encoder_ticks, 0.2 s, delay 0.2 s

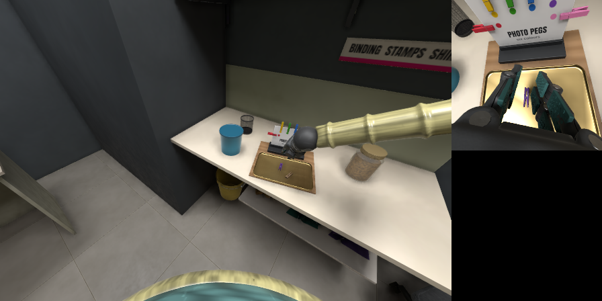R joints 132 45 34 123 57 50 127, 759 -256 115, 63 -6 -78, -49 -81 -33, 28. Torso joints 636. Camera 135 6 623, 77 6 -64, 8 -100 0
3555,2554,2440,3443,2695,2611,3488,28,636

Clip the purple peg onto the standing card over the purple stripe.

3510,2431,2407,3472,2586,2739,3484,28,636
